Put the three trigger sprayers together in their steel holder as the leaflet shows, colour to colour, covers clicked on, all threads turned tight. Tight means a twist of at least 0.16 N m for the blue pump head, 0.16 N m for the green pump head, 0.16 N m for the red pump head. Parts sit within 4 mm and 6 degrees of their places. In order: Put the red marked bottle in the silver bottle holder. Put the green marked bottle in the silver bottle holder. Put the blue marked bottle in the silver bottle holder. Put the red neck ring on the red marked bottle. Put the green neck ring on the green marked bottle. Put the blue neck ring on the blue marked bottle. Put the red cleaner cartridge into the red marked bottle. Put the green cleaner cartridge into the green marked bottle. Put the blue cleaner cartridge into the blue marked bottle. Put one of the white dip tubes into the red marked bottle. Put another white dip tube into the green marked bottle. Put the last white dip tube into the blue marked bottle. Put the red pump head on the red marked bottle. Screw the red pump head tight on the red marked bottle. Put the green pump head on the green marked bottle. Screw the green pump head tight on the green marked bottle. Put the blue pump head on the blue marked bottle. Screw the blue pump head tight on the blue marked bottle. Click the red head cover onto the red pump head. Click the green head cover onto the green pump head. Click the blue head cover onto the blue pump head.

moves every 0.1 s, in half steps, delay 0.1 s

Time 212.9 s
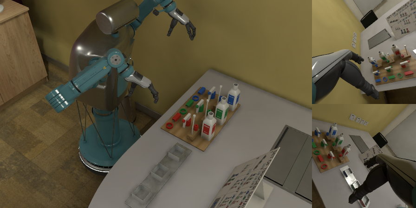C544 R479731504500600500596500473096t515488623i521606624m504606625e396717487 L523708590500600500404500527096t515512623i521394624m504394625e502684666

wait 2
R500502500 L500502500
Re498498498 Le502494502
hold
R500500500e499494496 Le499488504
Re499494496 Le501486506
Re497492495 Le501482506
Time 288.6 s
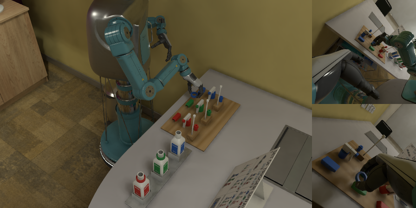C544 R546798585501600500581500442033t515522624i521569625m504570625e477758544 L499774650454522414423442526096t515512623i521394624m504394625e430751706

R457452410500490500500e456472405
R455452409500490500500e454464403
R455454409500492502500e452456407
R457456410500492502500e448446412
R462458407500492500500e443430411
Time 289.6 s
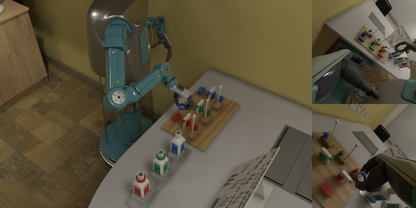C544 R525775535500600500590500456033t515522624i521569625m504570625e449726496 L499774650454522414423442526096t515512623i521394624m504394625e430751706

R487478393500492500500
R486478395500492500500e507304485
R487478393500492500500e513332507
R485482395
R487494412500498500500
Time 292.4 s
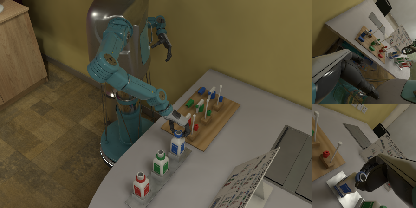C544 R519776493500600500593500463033t515522624i521569625m504570625e444678488 L499774650454522414423442526096t515512623i521394624m504394625e430751706

R500520500
R500510500t501508498i500495499m500497499
R500504500t500503500i500498500m500499500
Rt500499500i500501500m500501500
Rt500499500i500501500m500502500
Rt500499500i500502500m500502500
Rt500498500i500503500m500503500
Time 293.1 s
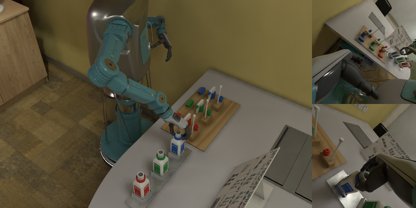C544 R519780493500600500593500464036t515520624i522570625m504572625e444683488 L499774650454522414423442526096t515512623i521394624m504394625e430751706

Rt500495500i500507500m500505500
Rt500496500m500505500
hold
hold
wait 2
R502484502i499500500
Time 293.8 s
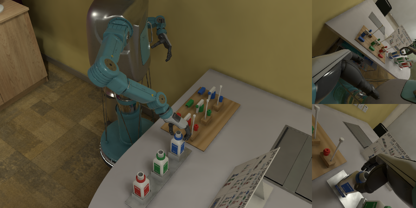C544 R519780493500600500593500464047t515516625i522578625m504578625e444683488 L499774650454522414423442526096t515512623i521394624m504394625e430751706

R505466507
R520446524500504500500
R532436543500506500500t500504500i500497500m500497500
R539446551498508502500t500506500i500495500m500495500e513510498
R539462551498508502500i500495500m500495500e507556493
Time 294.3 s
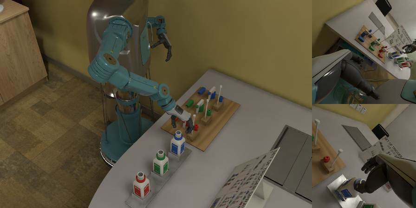C544 R523770498500600500592500461046t515516625i521577625m504577625e445678488 L499774650454522414423442526096t515512623i521394624m504394625e430751706

R537472550498508502500t500505500i500495500m500495500
R536478546498508500500t500502500i500498500m500499500e490678510
R533488548498508502500t500506499i500496499m500498499
R540492553498506502500t500501500i500499500m500499500
R545506560498510502500t500504499i500497500m500498500e568620546
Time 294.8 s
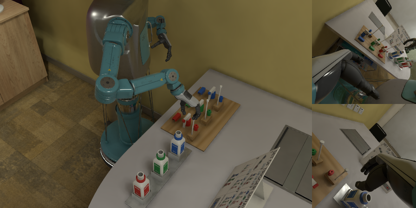C544 R532762510499600498589500454033t515523624i521570625m504571625e445710490 L498774649454522414423442526096t515512623i521394624m504394625e430751706

R552526568498512502500t500499500i500501500m500500501
R545554560496512501500
R532578543496512501500
R518596524498512502500
R506602511498512502500m500499499
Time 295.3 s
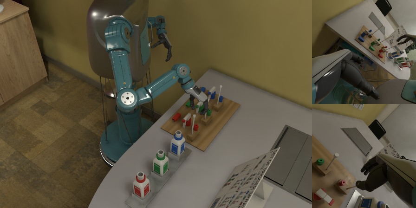C544 R544772525496600495584500446031t515524624i521570625m504571626e462736504 L499774650454522414423442526096t515512623i521394624m504394625e430751706

R502592502498508500500
R500574500
R498546500
R498522500
R500508500
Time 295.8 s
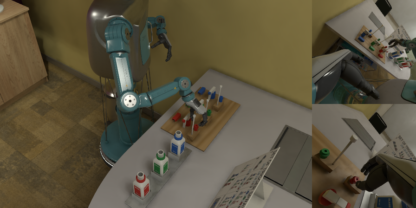C544 R545793527496600494581500441031t515524624i521570625m504570625e461744511 L499774650454522414423442526096t515512623i521394624m504394625e430751706

hold
hold
hold
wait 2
R500510500
R500522500
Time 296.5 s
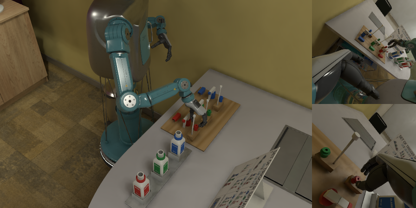C544 R545795527496600494581500441031t515524624i521570625m504569625e461744511 L499774650454522414423442526096t515512623i521394624m504394625e430751706

R498528500e499502504
R498528500e500502502
R500516500
R500506500
hold
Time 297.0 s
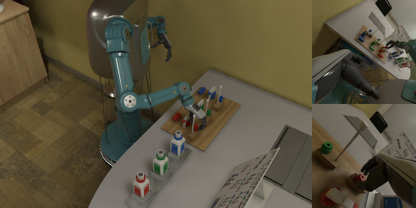C544 R545800527496600494581500441031t515524624i521570625m504570625e460745512 L499774650454522414423442526096t515512623i521394624m504394625e430751706

Rt500504500i500496500m500496500
hold
Rt500504500i500496500m500496500
Rt500504500i500496500m500496500
Rm500496500
Rt500503500i500496500m500496500
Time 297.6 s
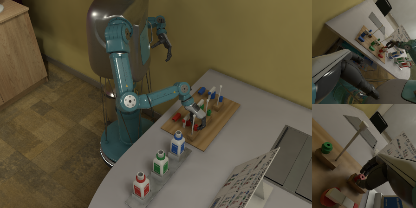C544 R545800527496600494581500441020t515529624i521564625m504564625e460745512 L499774650454522414423442526096t515512623i521394624m504394625e430751706

Rt500503500i500496500m500496500
Rt500503500i500496500m500496500
Rt500499500i500496500m500501500
Rt500501500i501500500m499500500
Rt500504499i500500499m500499500
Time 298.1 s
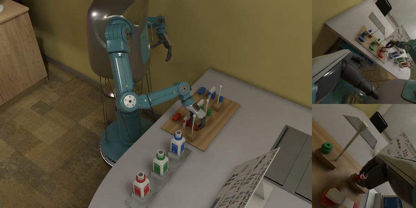C544 R545800527496600494581500441015t515530624i521560625m504561625e460745512 L499774650454522414423442526096t515512623i521394624m504394625e430751706

hold
Ri500499500
Rm500498499
hold
hold
R500486500
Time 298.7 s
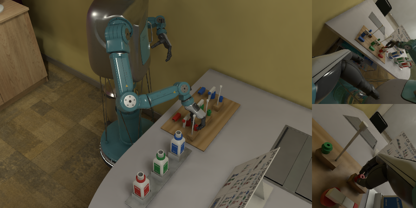C544 R545800527496600494581500441013t515532624i521560625m504560625e460745512 L499774650454522414423442526096t515512623i521394624m504394625e430751706

R500468500
R500448500
R500434500
R502414500
R502400498
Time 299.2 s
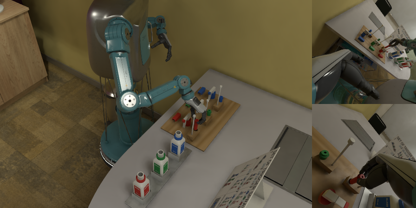C544 R545788527496600494581500441013t515532624i521560625m504560625e461743509 L499774650454522414423442526096t515512623i521394624m504394625e430751706

R500394500
R498392500498500500500e530468482
R495392493
R489396485498500500500
R474406468498500498500
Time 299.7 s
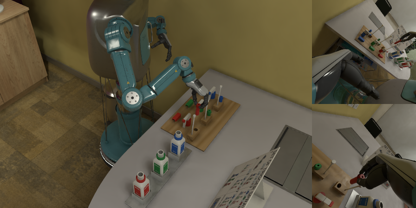C544 R544760526497600493581498441013t515532624i521560625m504560625e467735504 L499774650454522414423442526096t515512623i521394624m504394625e430751706

R461418449498502498500
R448440432498502498500
R442458423
R443470427498500500500
R451474437498500498500e416454481
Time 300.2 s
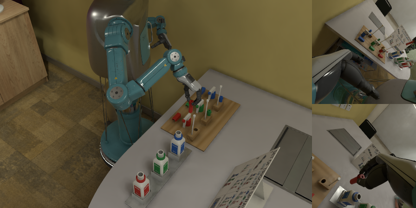C544 R532742510499600492580496440013t515532624i521560625m504560625e455721494 L499774650454522414423442526096t515512623i521394624m504394625e430751706

R453476438498500498500e427502506
R446476426496500497500
R437476416
R432480413496502499500
R432488411496502497500
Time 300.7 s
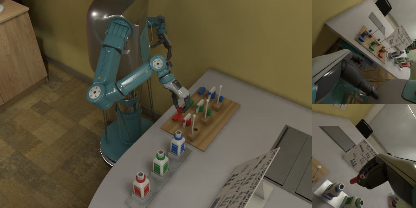C544 R517736491502600491580493441013t515532624i521560625m504560625e435723496 L499774650454522414423442526096t515512623i521394624m504394625e430751706

R432500411
R434510413496502499500
R435516416496502499500
R435522416496502497500
R435528416
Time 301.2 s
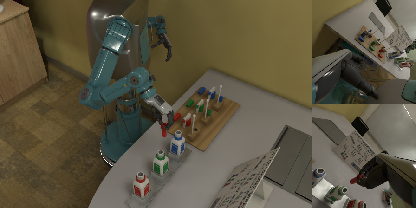C544 R500738468504599489580490441013t515532624i521560625m504560625e424733506 L499774650454522414423442526096t515512623i521394624m504394625e430751706

R435530416498502498500
R435530418
R437532420496500497500
R440540423
R448548432
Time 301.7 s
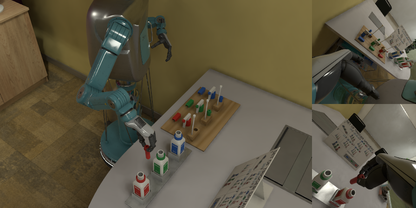C544 R483746446507599487579487441013t515532624i521560625m504560625e419736511 L499774650454522414423442526096t515512623i521394624m504394625e430751706

R465554452
R483548474
R494528491
R498512500
hold
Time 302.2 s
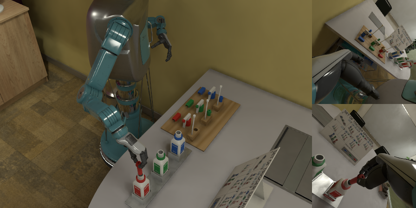C544 R476757437507599487579487441013t515532624i521560625m504560625e419738513 L499774650454522414423442526096t515512623i521394624m504394625e430751706

hold
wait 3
R498502500499500496500
R498504500500500492500
R498504500
R500506500501500496500
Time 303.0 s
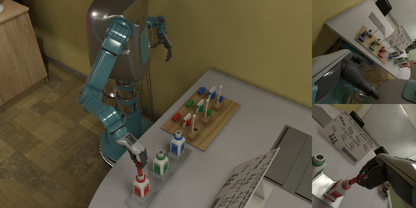C544 R476757437509599486579484441013t515532624i521560625m504560625e418739514 L499774650454522414423442526096t515512623i521394624m504394625e430751706

R500508500
R500510500500500500500
R500510502
R500510502
R500508502
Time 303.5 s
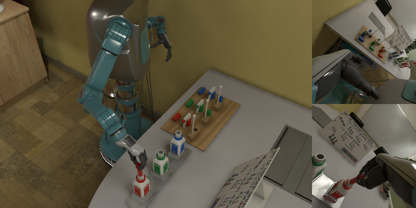C544 R476759437511599487579483440013t515532624i521560625m504560625e418740515 L499774650454522414423442526096t515512623i521394624m504394625e430751706

hold
hold
hold
hold
R503502496503500505500
R507502493508500510500
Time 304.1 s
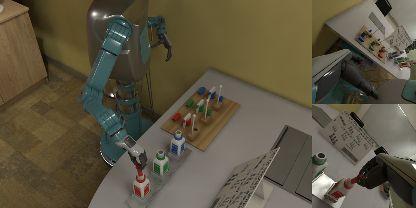C544 R476760437511599487579483441013t515532624i521560625m504560625e418741515 L499774650454522414423442526096t515512623i521394624m504394625e430751706

R510502492511500515500
R510508492511500515500
R507524495506500509500
R502540498
R500546500
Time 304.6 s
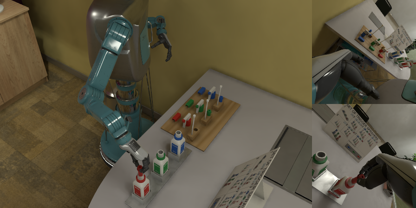C544 R477763436501600495580496440013t515532624i521560625m504560625e421736510 L499774650454522414423442526096t515512623i521394624m504394625e430751706

R500544500
R500530500
R500514500t501502500
Rt500501500m500499500
Rt500499500i500501500m500501500
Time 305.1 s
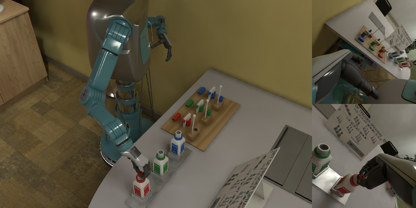C544 R477772436500600494580496440013t516532624i521560625m504560625e422739512 L499774650454522414423442526096t515512623i521394624m504394625e430751706

Rt500498500i500502500m500502500
Rt500498500i500503500m500503500
Rt500497500i500503500m500503500
Rt500495500i500506500m500506500
hold
hold
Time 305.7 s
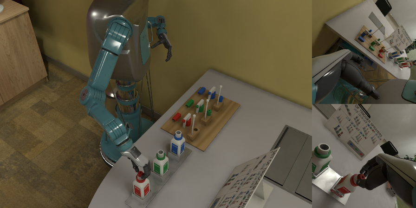C544 R477772436500600494580496440022t515528624i521565625m504565625e422739512 L499774650454522414423442526096t515512623i521394624m504394625e430751706

hold
hold
hold
R503484505
R509468514
R529462538
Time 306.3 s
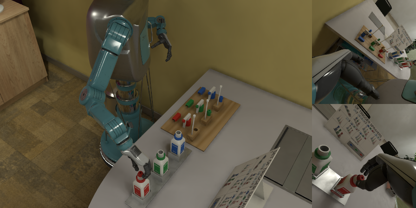C544 R478770437501600494580496440028t515526624i521568625m504568625e422739512 L499774650454522414423442526096t515512623i521394624m504394625e430751706

R548466565
R559480581
R564492586
R564498586502500500500
R566500587e511514508
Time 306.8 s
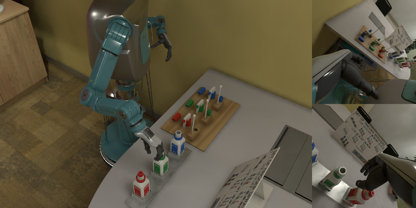C544 R492764455500600494580496440028t515526624i521568625m504568625e421742515 L499774650454522414423442526096t515512623i521394624m504394625e430751706

R566500589
R564500588t500498500i500502500m500502500
R564500586500498502500
R566500587m500501500
R566498587
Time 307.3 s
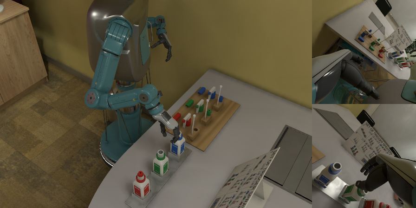C544 R509764479499600494580497440031t515524624i521570625m504570625e426746517 L499774650454522414423442526096t515512623i521394624m504394625e430751706

R564500588502500500500
R564500588
R566500587
R566500587
R564500586500498502500
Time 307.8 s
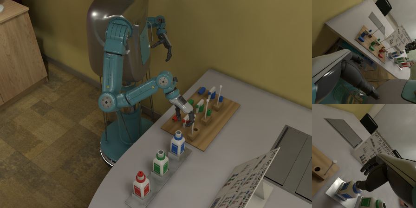C544 R526764502498600494580498440031t515524624i521570625m504570625e441750516 L499774650454522414423442526096t515512623i521394624m504394625e430751706

R564498588
R566500589
R566500589502500500500
R564500586
R564500586
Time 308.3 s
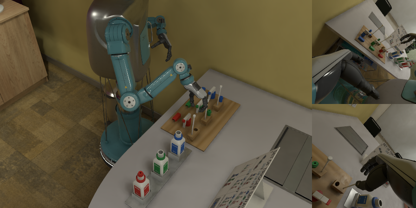C544 R544764525497600494580499440031t515524624i521570625m504570625e464753523 L499774650454522414423442526096t515512623i521394624m504394625e430751706

R564500588500498502500
R564508586
R561522582
R551548570
R540574555502500500500
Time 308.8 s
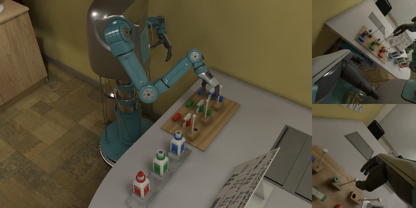C544 R560767548496600493580500441031t515524624i521570625m504570625e483754538 L499774650454522414423442526096t515512623i521394624m504394625e430751706

R522594531
R510602512e474516509
R502592502e471514500
R498572500
R496544499
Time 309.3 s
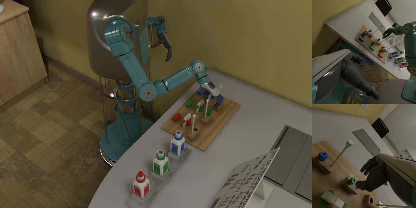C544 R565790554495600494580500440031t515524624i521570625m504570625e481757545 L499774650454522414423442526096t515512623i521394624m504394625e430751706

R498518500
R500506498
hold
hold
hold
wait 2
